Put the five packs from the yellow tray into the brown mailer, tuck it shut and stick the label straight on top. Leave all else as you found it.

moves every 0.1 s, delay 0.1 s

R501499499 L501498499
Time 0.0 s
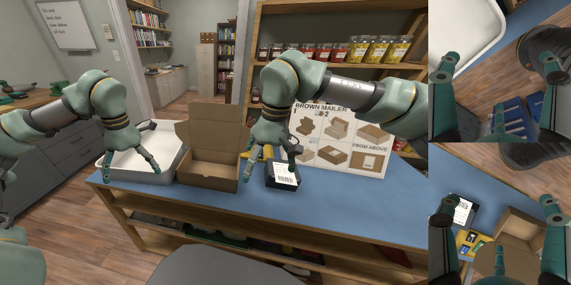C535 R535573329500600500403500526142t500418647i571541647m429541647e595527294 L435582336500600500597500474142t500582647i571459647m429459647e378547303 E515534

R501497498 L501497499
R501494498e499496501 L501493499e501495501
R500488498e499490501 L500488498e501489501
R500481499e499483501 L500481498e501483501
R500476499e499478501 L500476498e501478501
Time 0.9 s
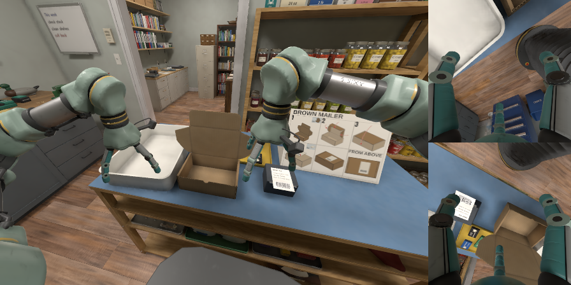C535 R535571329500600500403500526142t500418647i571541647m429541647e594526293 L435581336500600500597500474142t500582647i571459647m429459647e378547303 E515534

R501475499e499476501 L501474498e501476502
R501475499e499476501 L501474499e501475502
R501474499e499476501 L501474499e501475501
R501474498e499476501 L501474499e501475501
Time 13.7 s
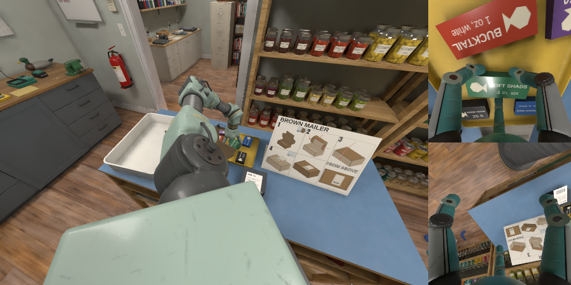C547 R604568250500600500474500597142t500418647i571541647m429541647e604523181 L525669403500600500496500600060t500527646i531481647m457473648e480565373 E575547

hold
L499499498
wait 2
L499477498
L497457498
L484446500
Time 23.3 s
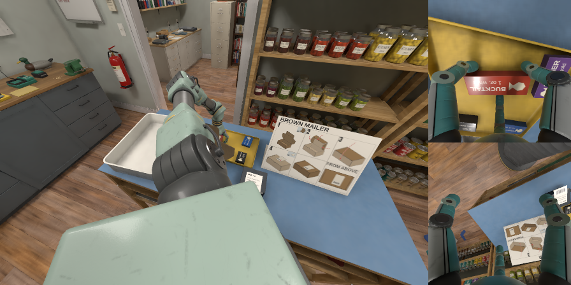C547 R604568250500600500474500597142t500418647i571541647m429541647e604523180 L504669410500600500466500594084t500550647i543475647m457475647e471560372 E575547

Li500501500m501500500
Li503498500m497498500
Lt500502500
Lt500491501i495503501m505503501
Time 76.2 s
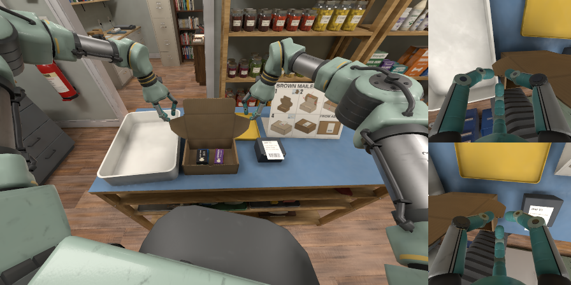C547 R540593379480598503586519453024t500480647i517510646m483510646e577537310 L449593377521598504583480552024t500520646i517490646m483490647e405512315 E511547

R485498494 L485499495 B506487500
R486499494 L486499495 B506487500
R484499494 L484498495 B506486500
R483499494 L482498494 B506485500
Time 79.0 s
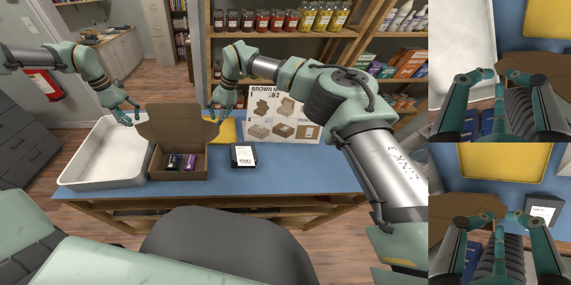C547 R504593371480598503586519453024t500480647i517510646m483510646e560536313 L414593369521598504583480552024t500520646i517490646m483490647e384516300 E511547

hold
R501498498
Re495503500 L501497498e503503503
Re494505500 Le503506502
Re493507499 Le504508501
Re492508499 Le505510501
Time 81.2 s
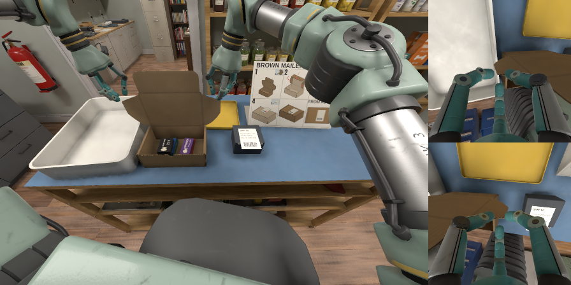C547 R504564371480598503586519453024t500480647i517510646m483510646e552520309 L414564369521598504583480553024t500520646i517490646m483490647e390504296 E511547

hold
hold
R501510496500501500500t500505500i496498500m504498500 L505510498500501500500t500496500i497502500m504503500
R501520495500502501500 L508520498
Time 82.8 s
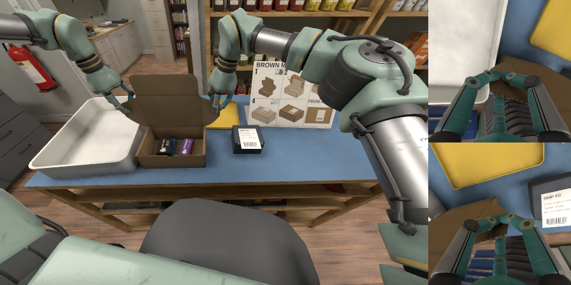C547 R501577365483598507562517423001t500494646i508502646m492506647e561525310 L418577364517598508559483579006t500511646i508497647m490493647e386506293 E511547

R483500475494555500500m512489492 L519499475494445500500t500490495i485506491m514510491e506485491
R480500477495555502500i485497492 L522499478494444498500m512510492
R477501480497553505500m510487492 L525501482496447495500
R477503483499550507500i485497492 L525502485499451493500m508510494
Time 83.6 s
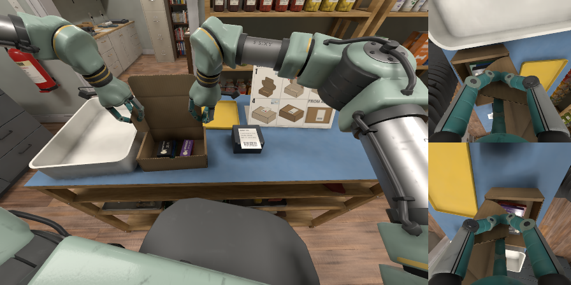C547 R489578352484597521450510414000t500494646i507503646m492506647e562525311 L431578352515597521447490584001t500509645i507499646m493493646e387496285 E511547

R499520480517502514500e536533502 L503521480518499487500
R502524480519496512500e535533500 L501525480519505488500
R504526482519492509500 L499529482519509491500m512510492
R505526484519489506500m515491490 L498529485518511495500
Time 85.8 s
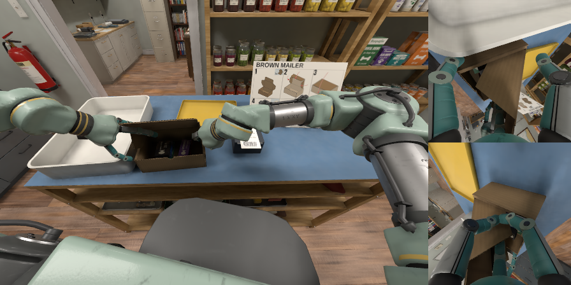C547 R489593342462576553455535418001t500494646i507502645m491506647e582544311 L431590337539580544447480582142t500577647i571459645m433461647e367513262 E511547

L506451463486492508500i493504504
L507443467484486510500i488507506
L509441470482483510500i488507506
Rt500508496i489496494m513491492 L511441475481482510500e537457495
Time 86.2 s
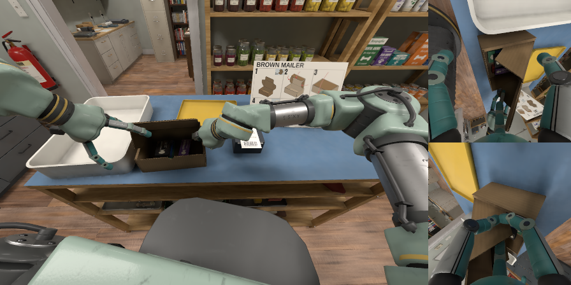C547 R489593342462576553455535418001t500494646i507502646m491506647e582544311 L432575324529589534443488581142t500578647i575457643m433461647e375497252 E511547

Rt500507497i490497495m512492493 L516443484480481510500e534466513
Ri491497495m511492493 L526455505479482509500e535475545
L535471527479484507500e541482573
Rt500507496 L542486544479486505500e545493590
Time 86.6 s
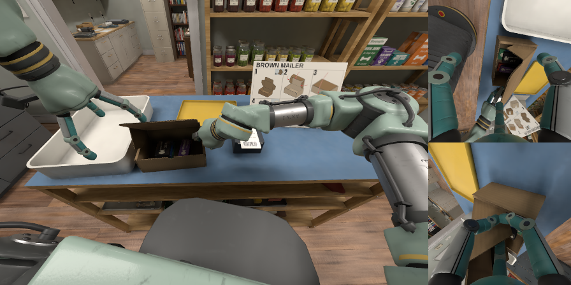C547 R489593342462576553455535418001t500493646i507502646m491507648e582544311 L437556318511598517427497568140t500578647i568461646m433461647e388483254 E511547

Ri490497495m512492493 L543493552481487505500e546504592
Rt500508495i489496494m513491492 L542497553482487504500e547514588
Rt500509495i488495493m515490491 L541500551483488504500e543528586
Rt500510495i487495492m515490490 L537509546486489503500e533543580
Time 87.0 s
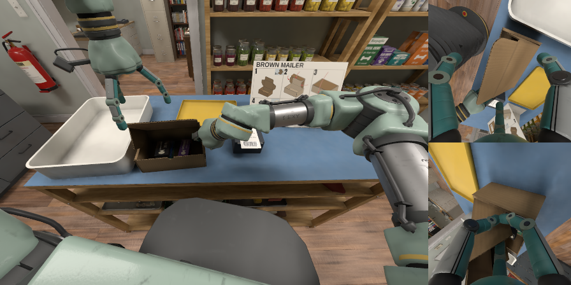C547 R489593342462576553455535418001t500494646i507502646m491507648e581544310 L451553334503600493416507554140t500578647i568461646m433461647e404482285 E511547

L532520540489492502500e523554573
L524532532494495501500e515552556
L516537524e510542540
L509528513e506526522
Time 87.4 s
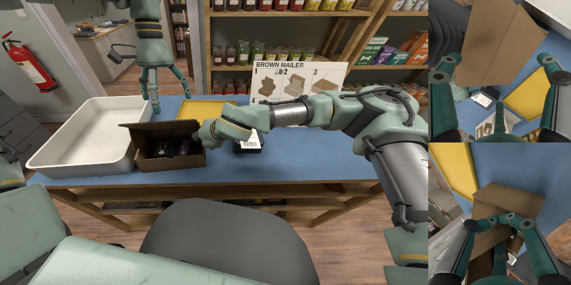C547 R489593342462576553455535418001t500494646i507502645m491507647e581543310 L462559349501597478411511543140t500578647i568461646m433461647e414498310 E511547

hold
hold
L501499498
Rt500508496i489496494m513491492
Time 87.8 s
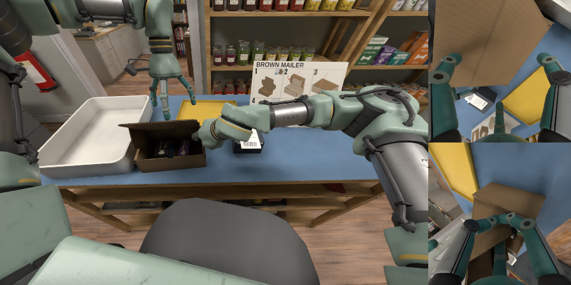C547 R489593342462576553455535418001t500494646i507502645m491506647e581543310 L465566353501597478411511543140t500578647i568461646m433461647e415504315 E511547

Rt500505498i493498497m508494495
R501499498t500502499i498499499m503498498
R501500496t500499500i501500500m499500500
R502500495t500498500i502501500m498501500
R502500494t500497500i503501500m498502500
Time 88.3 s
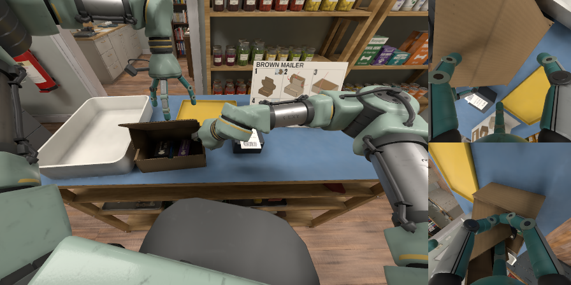C547 R489593341462576553455535418003t500493646i508503646m490507648e581544310 L465566353502597478411511543140t500578647i568461646m433461647e414504315 E511547

R501499495t500496499i503502499m497502499
R501499492t500488500i510507500m491505499
R504502480t500486500i510507501
R511503468i508507501
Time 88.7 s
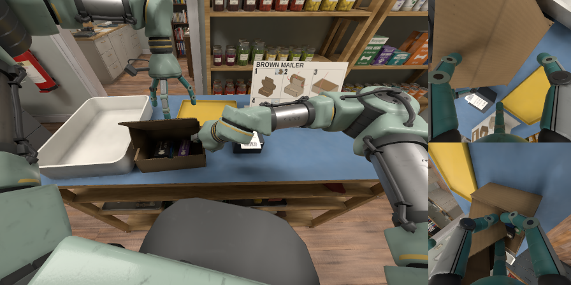C547 R489594340462576553455535418012t500487646i512505645m486509647e582544310 L465566353502597478411511543140t500578647i568461646m433461647e414504315 E511547

R528502472498499500500e528500490
R544498488496498499500i502502500m499500500e545498481 L501499497500499500500
R546492513493497498500e548495478 L498504491500497500500
R537488532490496498500 L496510483500495500500
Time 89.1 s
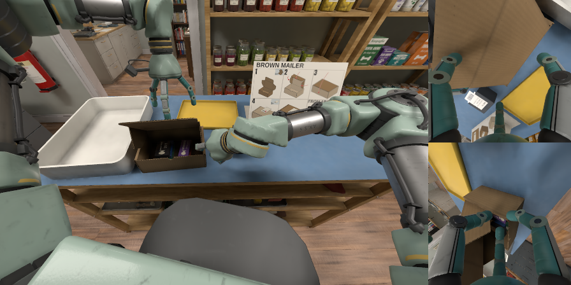C547 R498595332462577551456533417031t500476646i520512646m479512647e590544307 L465566353502597478410511543140t500578647i568461646m433461647e415504315 E511547

R518483548488495497500 L496518477
R505482555487495497500 L498524474
R494483558487494497500 L501529474
R489487558487494497500 L502531475501500500500i501501500e488517504
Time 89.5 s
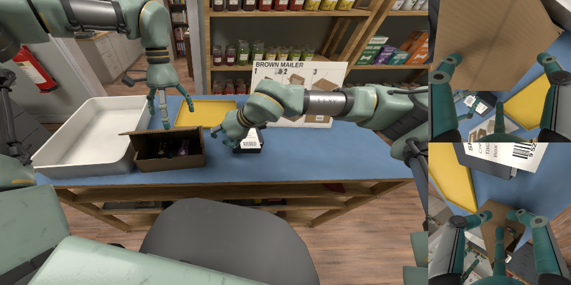C547 R506590346462584538462523411032t500476646i521512646m479512647e596540304 L463572346503597478409511539140t500578647i567460646m433461647e408506313 E511547

R482495554488495497500 L503531478503500501500
R476504549489496497500 L502530480504500501500
R470513541490496497500 L502528483507500501500
R467519535491496498500 L501527485509500501500
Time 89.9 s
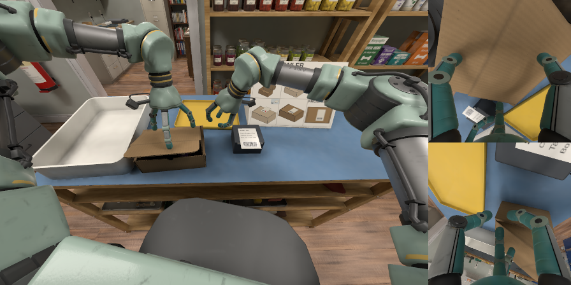C547 R501589365463591521468509406032t500476646i521512646m479512647e579538310 L464583338502598480408510539140t500578647i567461646m433461647e404512314 E511547

R470525522494497498500 L502527487511500501500
R477532508497499499500 L502528488512500501500e495512503
R485532495 L502525490515500501500e497510503
R490526489 L503520491519500502500e499505502
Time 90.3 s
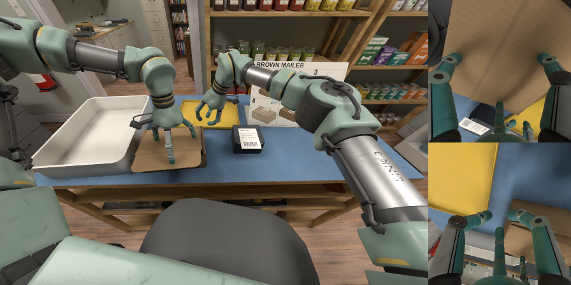C547 R490598375465593510473500404032t500476646i521512646m479512647e557543314 L465594334501600492408504540140t500578647i568461646m433461647e402514314 E511547

R494516490 L502514492521500503500e503500502
R498508493 L502510494521500503500i500500501e506497503
L500509497520500502500
L500509501519500502500
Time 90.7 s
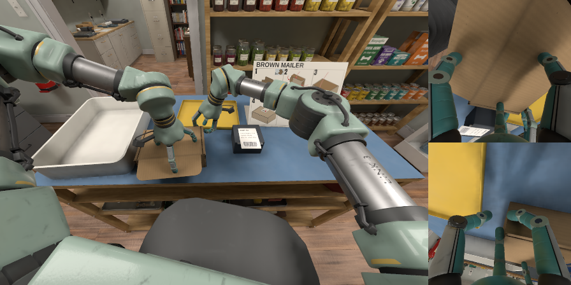C547 R487605372465593511472501404032t500476646i521512646m479512647e557548315 L465599333498599516408492539141t500579646i569461646m431462646e402515314 E511547

L499508503517500502500t500498501m502499501
L500507504515500502500i498501501
L500506504511500501500i497501501
Rm501502499 L500505504507500501500t500498500i496502501
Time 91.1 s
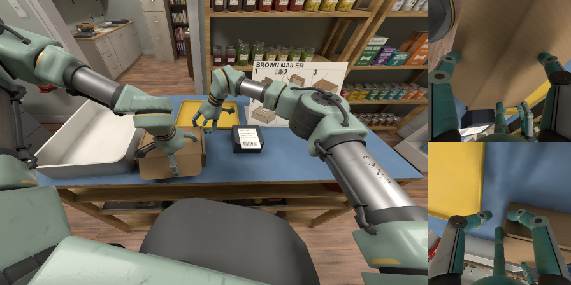C547 R487605372465593511472501404032t500476646i521512646m479511647e557548315 L465601334496593535409482537142t500579646i571460646m432460647e405513316 E511547

L500499500501500501500t500497500i494502502
L500491492496500500500t500496501i492503503m504503501
L501481485492500499500t500492503i488506505m510506503
L502473481492500499500t500494502i489506504m508505502
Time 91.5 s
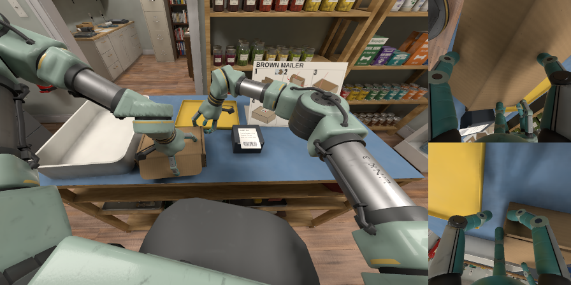C547 R487605372465593511472501404031t500476646i521512646m479511646e557548315 L465601333496593537409481537141t500577647i570460646m433461647e406513316 E511547

L503466482492500499500t500503499i499501500m497498499
L503464486492499500500m493496498
R501498498m500502501 L502470491493499500500
L501482495496500500500
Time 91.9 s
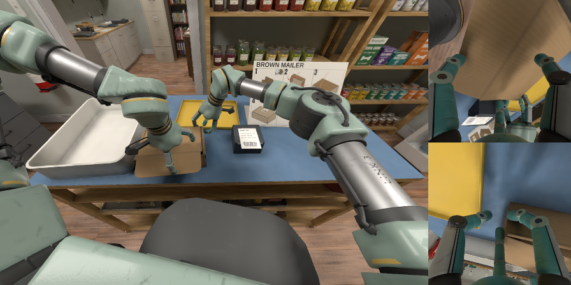C547 R487605372465593511472501404032t500476646i521512646m479512646e557548315 L466591327497596527409487538134t500576647i565463648m436463648e403507310 E511547

L501493498
hold
Rm500501500
hold
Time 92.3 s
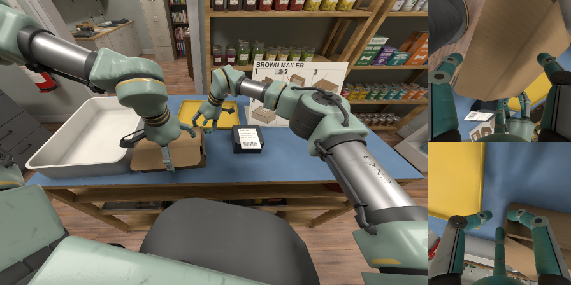C547 R487605372465593511472501404032t500476646i521512646m479513647e557548315 L466586326497597524409488539139t500578646i567461647m433461647e402505308 E511547

hold
Rm500500501
R501498498
hold
Rm501500499
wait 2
R502498498 L500506499499500500500
R502498497m500501500 L500513501499501500500
R502498497500501500500 L500513504
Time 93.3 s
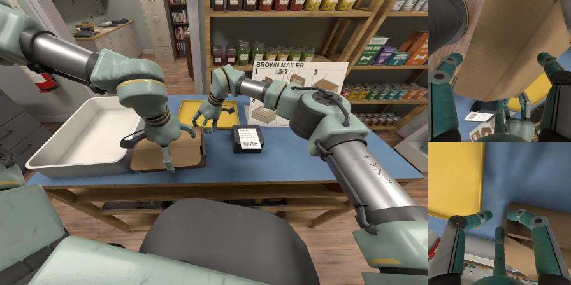C547 R487605372465593511472501404031t500476646i521512646m480512646e557548315 L466588326497597523409488539139t500578646i567461647m433461647e402505308 E511547

L501506507
Rm500501500 L502497508506500500500
L503492508511500501500
L504490510514500502500i498501501
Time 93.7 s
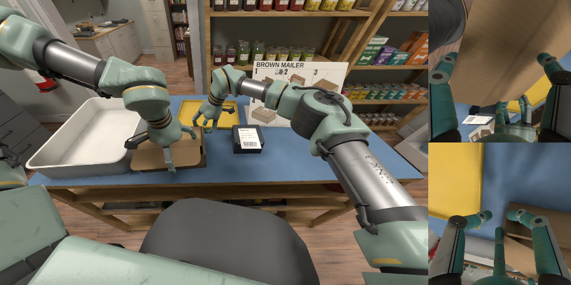C547 R487605372465593511471501404032t500476646i521512646m479511646e558548315 L466590328498597526409487539142t500578646i570460645m433461647e402507310 E511547

L504491512514500502500e510495503
L504494516511500501500i494502503
R500499497m500505501 L504498519508500500500i492503503
L502501525503499500500i489503504
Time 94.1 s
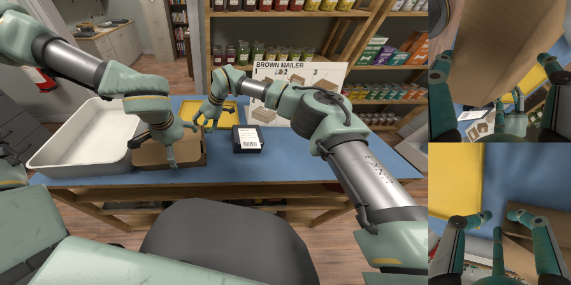C547 R488605372465593512471501404031t500476646i521512646m479507646e558548315 L467587333496592540409480537142t500578646i575459644m433461647e405504310 E511547

L500503528497499500500i487504505
Rm500508501 L499506532491499499500i485504505
Rm500509501 L499507530487499498500i485504505
Rm500510501 L499506522490499498500i487503504
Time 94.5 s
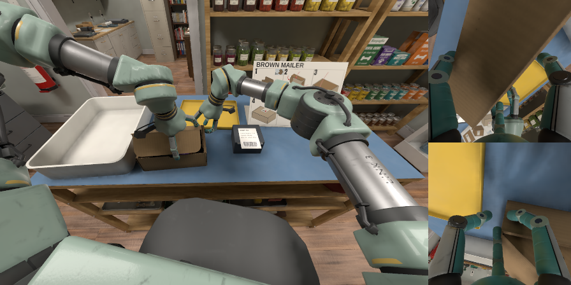C547 R488605372465593511471501404031t500476646i521512646m479507646e558548315 L467589343496594534409482538141t500578646i570461646m432461647e405506311 E511547

L500502510495500499500i489502504
Rm500511501 Lm501500500
Rm501511501 L501498499500500500500
Rm501511501 Li494501502
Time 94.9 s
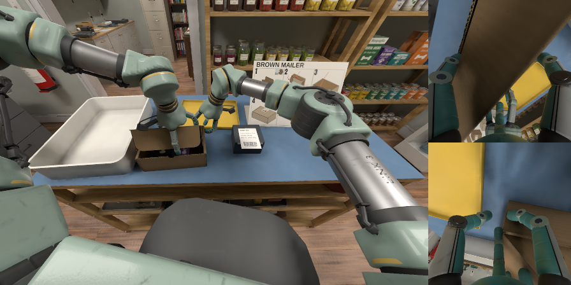C547 R488605372465593511471501404031t500476646i521512646m479511646e558548315 L466591346497596527409486539138t500578646i564462648m432461647e405509313 E511547

Li495500501
Li496500501
Rm499507501 Li497500500
Rm499506501 Li498500500
L502501502496500499500i499500500
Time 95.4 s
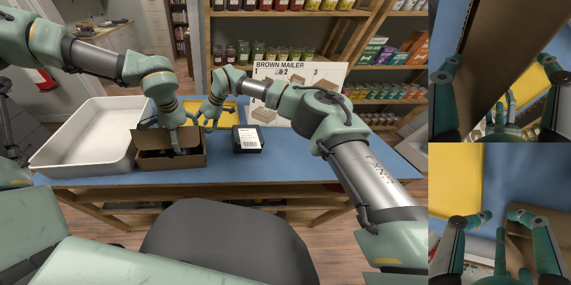C547 R488605372465593511471501404032t500476646i521512646m480514647e558548315 L466591347497596527409486539137t500578646i564462648m433461647e405509313 E511547

Rm499505501 L502503504492501499500i499500500
L502506505489501498500i499500500
Rm499504501 L501506504489501499500i498500501
L501507502490500499500
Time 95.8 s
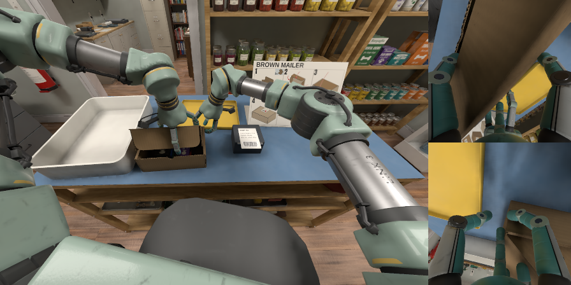C547 R488605372465593511471501404032t500476646i521512646m480514647e558548315 L466592348498598520409490541141t500579646i567461646m432461646e405511314 E511547

Rm499503500 L501507500491500499500t500497501
L500508498491499499500t500496502
Rm499502500 L500509496491499499500t500494502i494502502m504499501
L500510494491499499500t500493503m506498502
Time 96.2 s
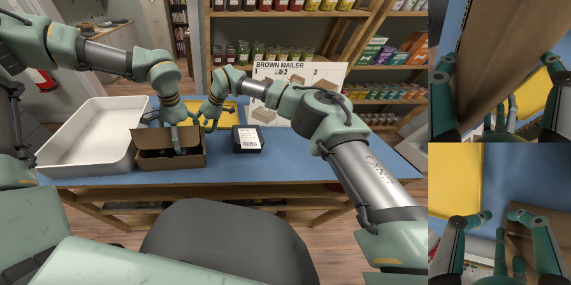C547 R488605372465593511471501404032t500476646i521512646m479513647e558548315 L467593349499599511410494542142t500583645i569460646m429462645e406512316 E511547

L500512492491499499500t500491503i494503502m507498502
L499513491490499498500t500490504i494503502
L499513491490499498500t500488504i493504502m509498502
L500510493t500488504m510497503
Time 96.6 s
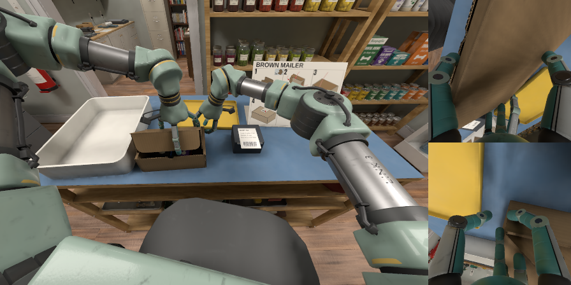C547 R487605372465593511471501404032t500476646i521512646m479513647e558548315 L467594348499600506410496543142t500583645i569459646m428463645e407513317 E511547

Rm500502501 L500506495494499499500t500488504m510498503
Lt500487504i493505503m511498503
Lt500486504m512497503
Lt500486504i492505503m513498503
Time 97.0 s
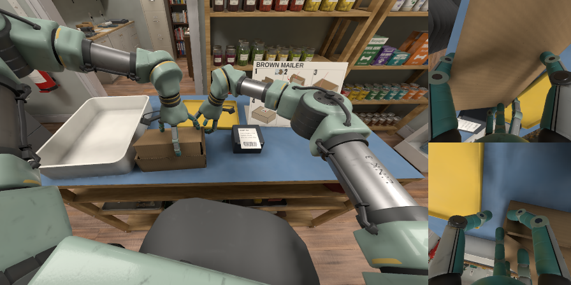C547 R487605372465593511471501404032t500476646i521512646m479513647e558548315 L467595347499600503409498542142t500582646i569459646m429461646e407513317 E511547

Ri499501500m500502500 L500505494497499499500t500485504
L501495487511500501500t500484504i491506504m514498503e494496494
L502483479525501502500t500484504m515498503e491482485
L501478481t500487503i492506503
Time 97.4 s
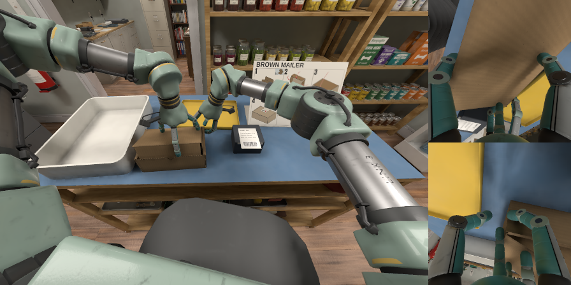C547 R487605371465593511471500404033t500476646i521512646m479513647e558547314 L467594345498599511409493542135t500573648i566461647m435459647e406513315 E511547

Rm501501499 L499481488504500499500t500502500m502501501
Rm501500499 L497488479490500498500t500510498i504498499m493502499
L498493463486500498500t500511497i506496498m490502498
Ri499500500 L499502457488500499500i507496498
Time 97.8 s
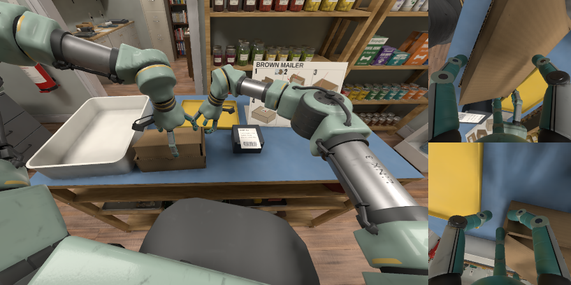C547 R487605372465593511471501404033t500476646i521512647m479513646e558548315 L466588339499598518410491542129t500573648i562464649m439460648e403508311 E511547

Rm500499500 L501513464489500499500
L501522478490500500500i502499499
L501526487491500500500
L500524494494500500500
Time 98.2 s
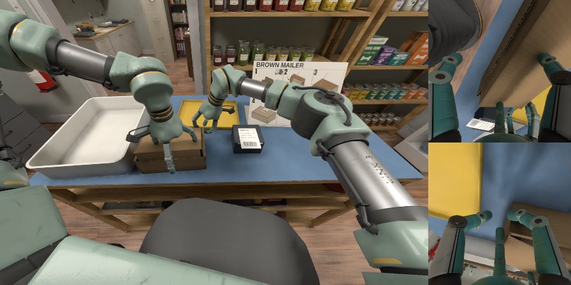C547 R487605372465593511471501404032t500476646i520512647m479513646e558548315 L466593327500600505410497543140t500578646i567461647m432461646e401509311 E511547

L501519497496500499500e500517510
L500511498
L501505498
L500503498499500500500m502500501
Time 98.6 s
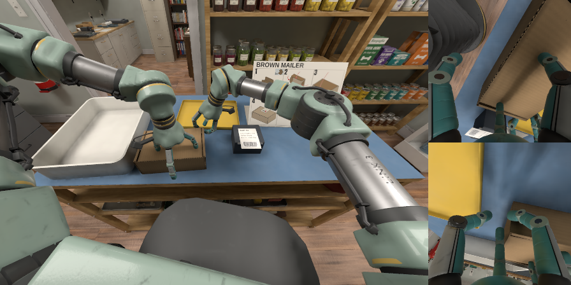C547 R487605371465593511471501404032t500476646i520512647m479513646e558548315 L466599326500600501410499543141t500579646i567461647m431461646e402514314 E511547

hold
Lt500498501
R501497499t500496500i504502500m497501500 L500501499t500494501i497502500m505501501
R507483502t500491500i508504500m492504500 L498488499t500486501i490506500m512506501
R514467505501500500500 L496472501498501500500t500487501i490506500
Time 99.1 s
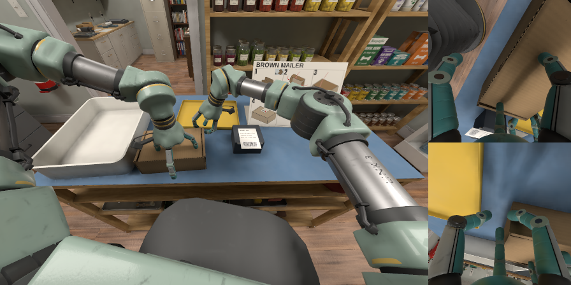C547 R487605372465593511471501404035t500474646i522513647m478513646e558548315 L466599326500600501410499543139t500578646i566462647m432461646e402514314 E511547

R525457499504499497500 L487467506499509500500t500490500i490505500m511506500
R533459487508498494500 L477473511500519500500t500495500i490505500m509505500
R540470472513497490500 L468486516500525500500t500496500i490506500m509505500e475505483
R543482464516496488500 L465494518500526500500t500495500i490506500m510506500
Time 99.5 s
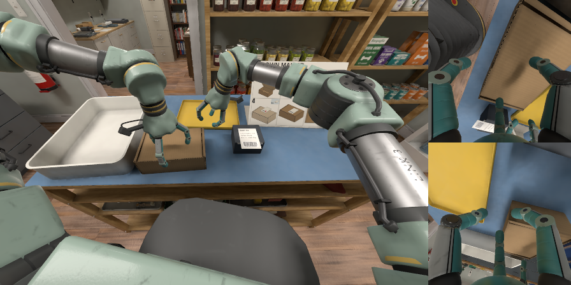C547 R496591370469594517473508404049t500467646i528516647m472516646e564539313 L460590329500600500416500555109t500564647i553469647m446469647e398510309 E511547

R546489458517495486500 L463498519500526500500t500494500i490506500m510506500
R547490455518495486500 L462499520500527501500t500492500i490506500m510506500
R549490453519495485500 L462499520500528501500t500491500i490506500m510506500
R549491452519495485500 L462499520501528501500t500491500i490506500m510506500
